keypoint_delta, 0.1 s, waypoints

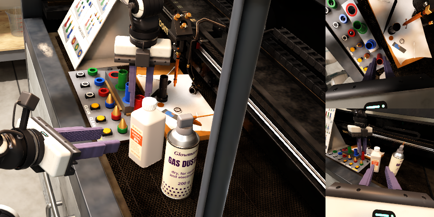R -66 585 724, 66 37 65, 70 0 -71, 41. L -4 652 969, 0 100 0, 100 0 2, 24. Base. Camera 726, 5 57 82, 100 -8 0

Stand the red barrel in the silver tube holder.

R500500500 L496444508492501503508501503 B500500500
